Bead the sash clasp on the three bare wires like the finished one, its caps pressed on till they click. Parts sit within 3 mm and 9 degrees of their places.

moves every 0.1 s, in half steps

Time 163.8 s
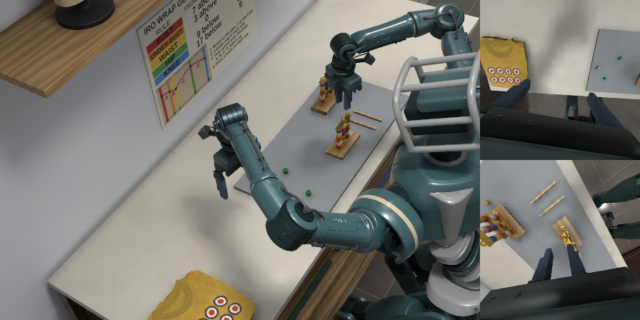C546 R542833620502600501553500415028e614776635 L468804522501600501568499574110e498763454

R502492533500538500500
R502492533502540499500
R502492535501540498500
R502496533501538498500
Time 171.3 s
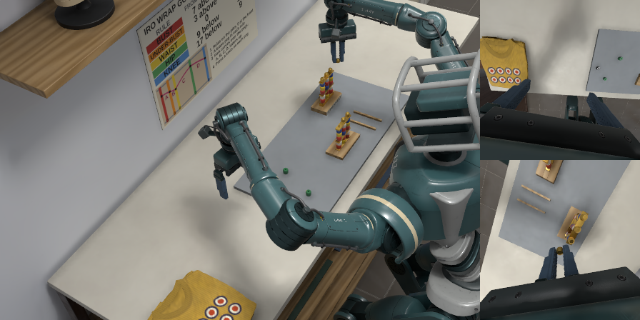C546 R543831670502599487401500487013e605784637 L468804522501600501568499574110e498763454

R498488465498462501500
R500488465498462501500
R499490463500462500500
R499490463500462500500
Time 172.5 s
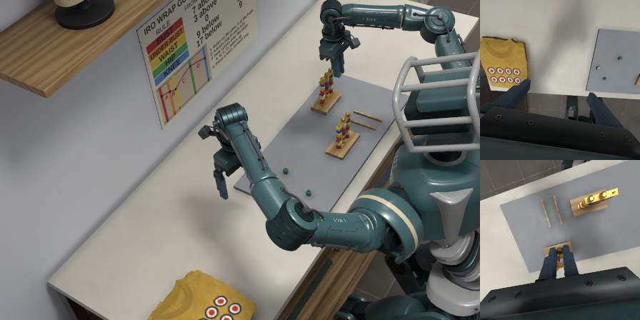C546 R542827648511599492440500420013e609779636 L468804522501600501568499574110e498763454

R497498463500462500500e498488494
R497498463500462500500
R499498463499462498500
R497500463500462500500
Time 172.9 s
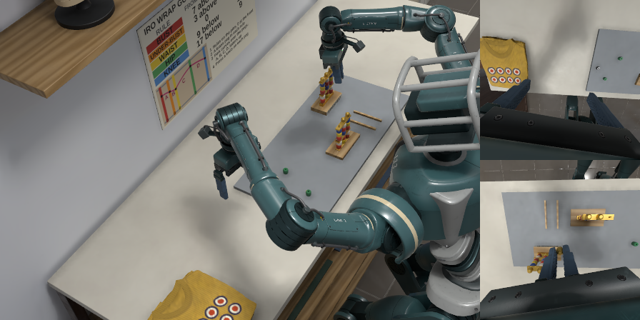C546 R541826639513599496468500405013e608778635 L468804522501600501568499574110e498763454

R498502465500462500500
R497500463498462501500
R497500463498462499500
R497502463500462500500
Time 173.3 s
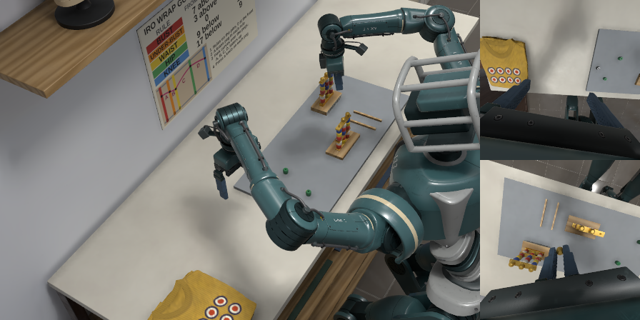C546 R540827632514599499495500400013e608777635 L468804522501600501568499574110e498763454

R497504463500462500500
R497502463500462500500
R496504466500462500500
R495504464500462500500
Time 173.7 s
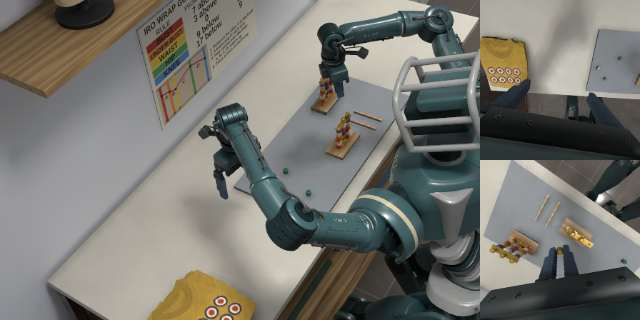C546 R540827625513599503520500402013e606777635 L468804522501600501568499574110e498763454

R497506463500462500500
R497506463500462500500e492494494
R498506465500462500500
R496506466500462500500
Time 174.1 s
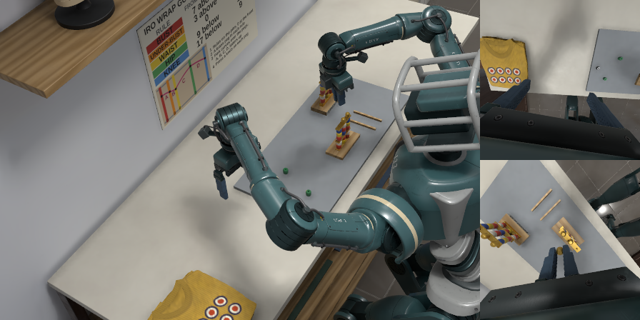C546 R539828617512599507549500413013e605777634 L468804522501600501568499574110e498763454

R495510464500462500500
R495512464500462500500
R496516466500462500500
R497518470499462498500
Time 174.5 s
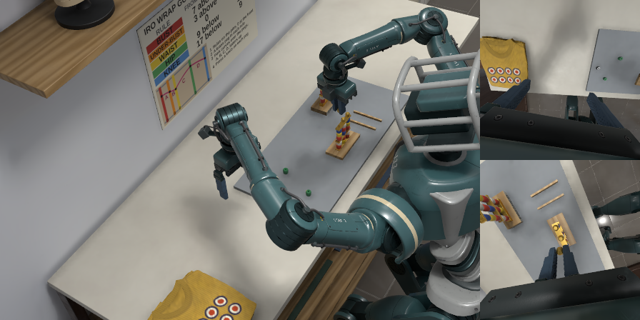C546 R538831609510599510571500429013e602777633 L468804522501600501568499574110e498763454

R497524476499462498500
R499524482500466500500
R499516490498480501500
hold
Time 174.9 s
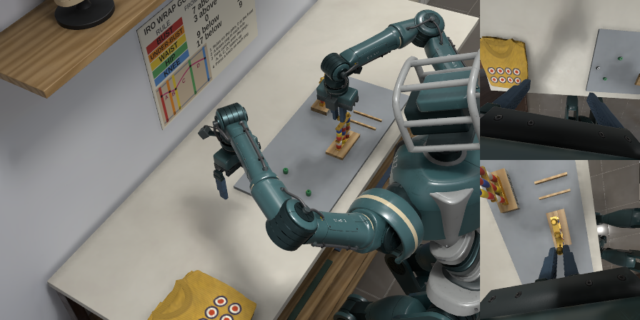C546 R538835606508599511583500444013e600780634 L468804522501600501568499574110e498763454

R500500500500500500500
R500500500
hold
hold
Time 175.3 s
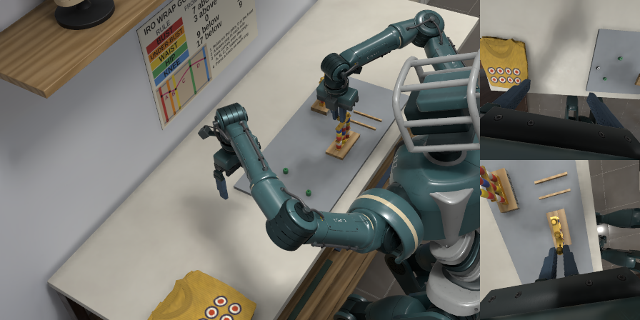C546 R538835606508599511583500444013e600780634 L468804522501600501568499574110e498763454

R500514500
R500528500e499506502
R500528500
R500518500
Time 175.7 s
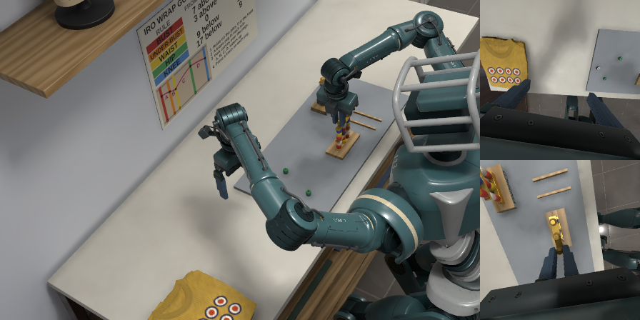C546 R538840606508599512583500444013e600781634 L468804522501600501568499574110e498763454

R500512500
R500512500
R500510500
R500508500
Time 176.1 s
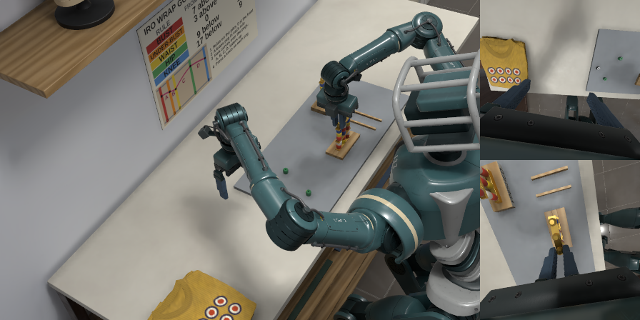C546 R538842606508599511583500444013e599782634 L468804522501600501568499574110e498763454

hold
R500502500
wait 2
R500500500500500500511
hold
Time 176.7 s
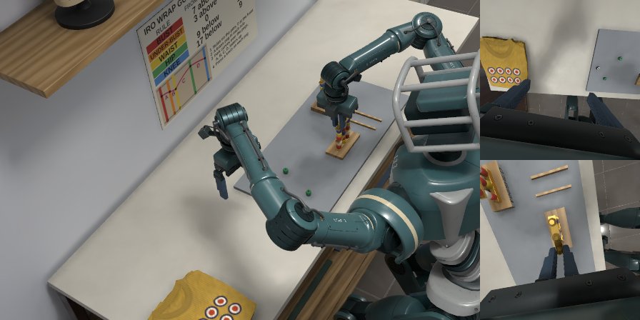C546 R538842606508599511583500444015e599782635 L468804522501600501568499574110e498763454

hold
hold
R500492500
R500478500497500503500
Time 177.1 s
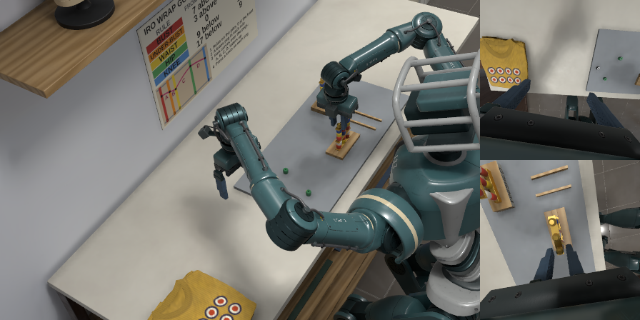C546 R538842606508599511583500444024e599782635 L468804522501600501568499574110e498763454

R500474500492500507500
R501486502481500512500
R501498502481500512500
hold
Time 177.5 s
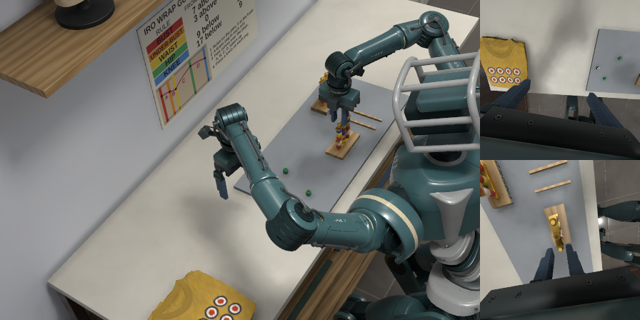C546 R538839607501600501583500444024e605784637 L468804522501600501568499574110e498763454

R499500498
hold
R500500500498500501476
hold
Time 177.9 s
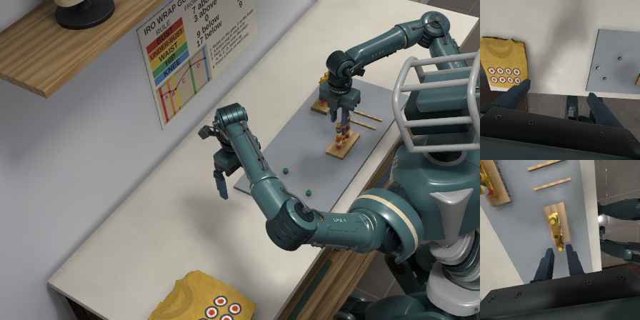C546 R538839606500600500583500444024e606784638 L468804522501600501568499574110e498763454

R500500500500500500500
hold
hold
hold
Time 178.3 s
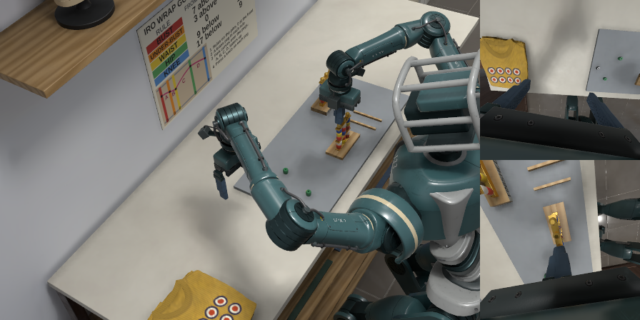C546 R538839606500600500583500444000e606784638 L468804522501600501568499574110e498763454

R500504500
R500512500
R500518500
R500522500
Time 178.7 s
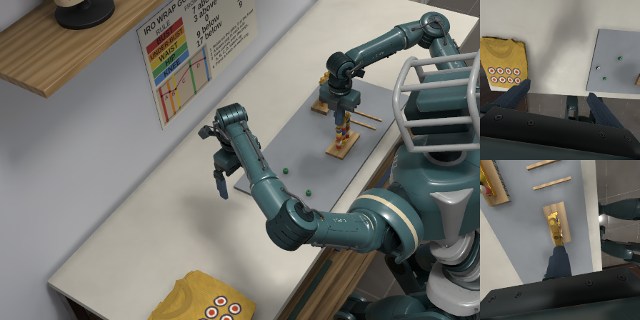C546 R538840606500600500583500444000e605785638 L468804522501600501568499574110e498763454

R500528500
R501534502
R500536500
hold
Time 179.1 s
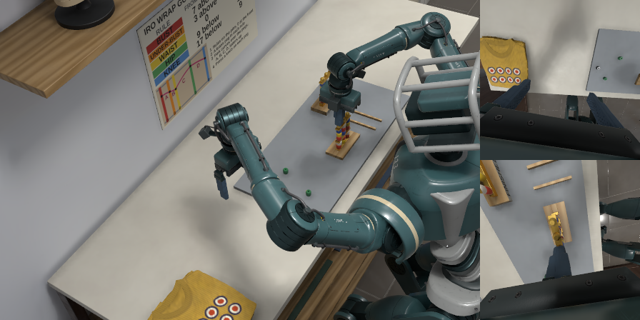C546 R537840606499600501583502444000e606785638 L468804521500600501568499574110e498763454

hold
R502512499
R503494503e503492497
R513490523e522494504
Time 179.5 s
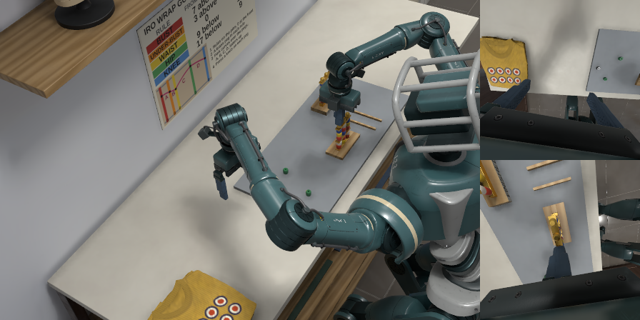C546 R538840607500600500583500444000e606785638 L468804522501600501568499574110e498764454

R526490538e539500511
R523502533
R508512514
R500520500
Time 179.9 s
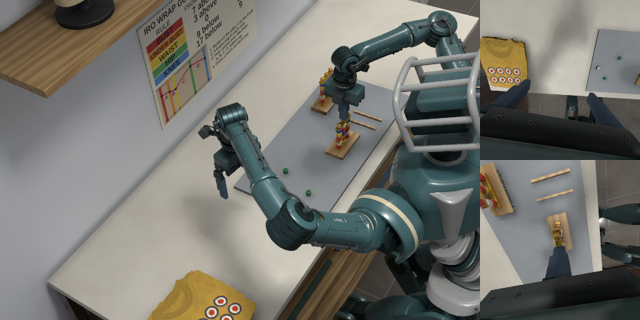C546 R541840612500600500583500444000e611785640 L468804522501600501568499574110e498763454

R499524498
R499530498
R499536498
R499536498
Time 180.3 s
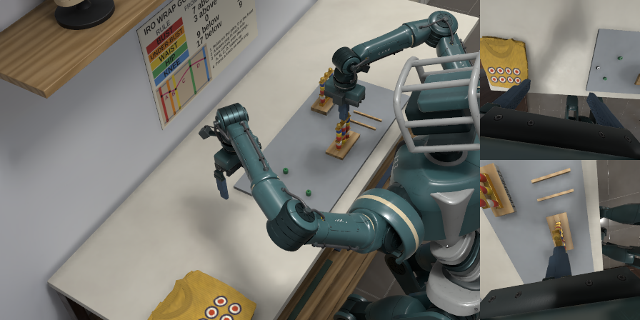C546 R542840612499600501583502444000e611786640 L468803521500600501568499573110e498763454

hold
hold
R499512498
R502494501
R513490521
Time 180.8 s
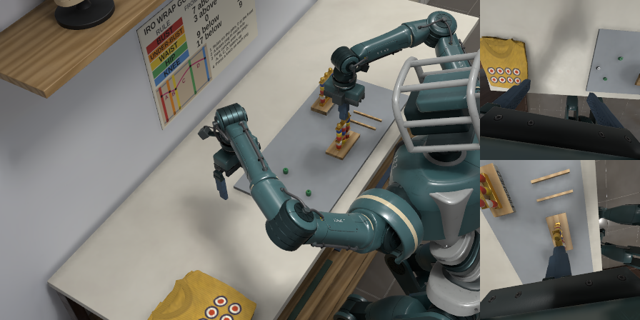C546 R542840613500600500583500444000e611786640 L468804522501600501568499574110e498764454

R524490537
R522502531
R508512512
R501520502
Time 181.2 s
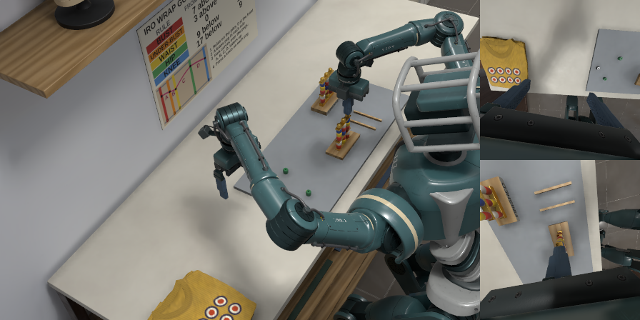C546 R545840618500600500583500444000e616787641 L468804522501600501568499574110e498763454

R500524500
R500530500
R500534500
R500536500
hold
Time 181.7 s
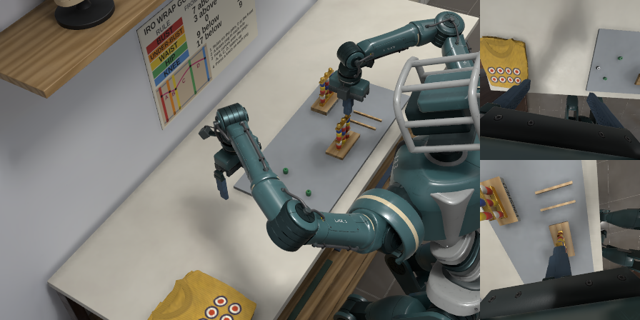C546 R545840618499600501583502444000e617788641 L468804521500600501568499574110e498763454

hold
R499512498e498496499
R499488498497500497540
R498454501499500498540
R500420500500500500540
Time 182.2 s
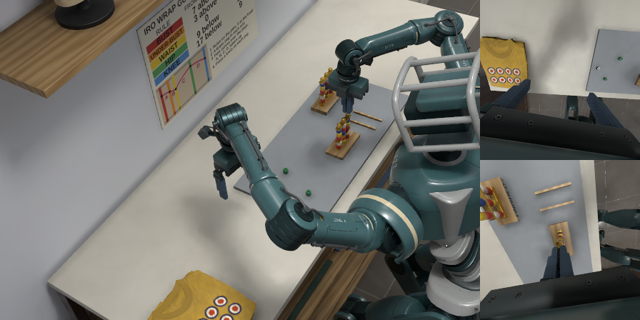C546 R545837618501600500583499444007e616786641 L468804522501600501568499574110e498763454

R501410498501500502540
R499420498500500500540
R500438500500500500540
R500454500500500500536e498478488
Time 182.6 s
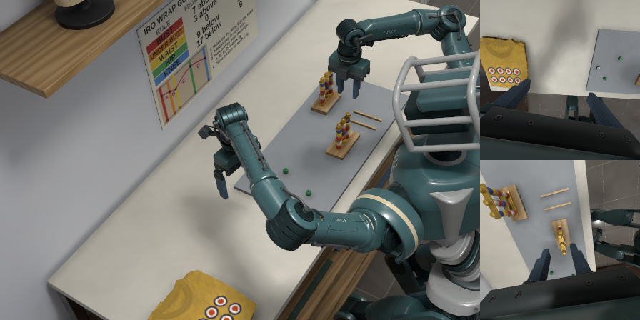C546 R545820617500600500583500444043e616780638 L468804522501600501568499574110e498763454

R500478500e500484492
hold
hold
hold
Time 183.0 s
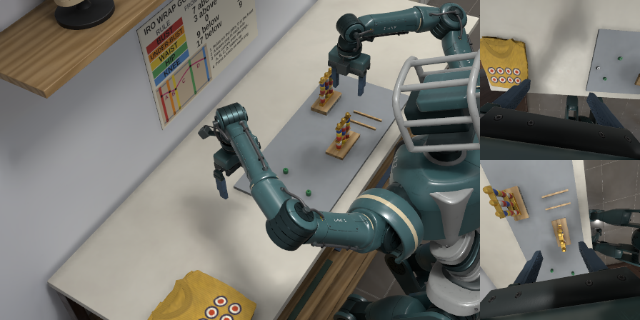C546 R545817617500600500583500444070e616777637 L468804522501600501568499573110e498763454

hold
hold
hold
hold
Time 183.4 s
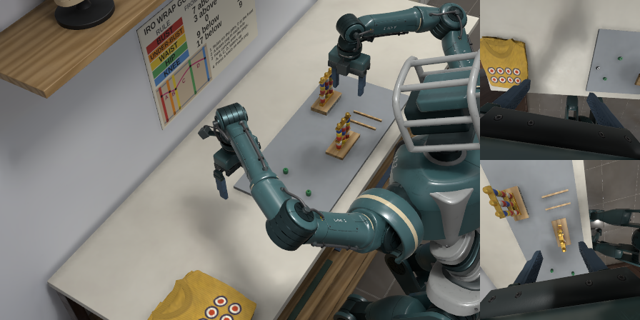C546 R545817617500600500583500444070e616778637 L468804522501600501568499574110e498763454

hold
hold
hold
hold
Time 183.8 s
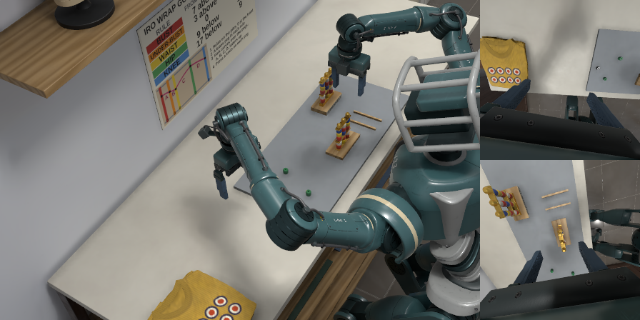C546 R545817617500600500583500444070e616778637 L468804522501600501568499574110e498763454

done
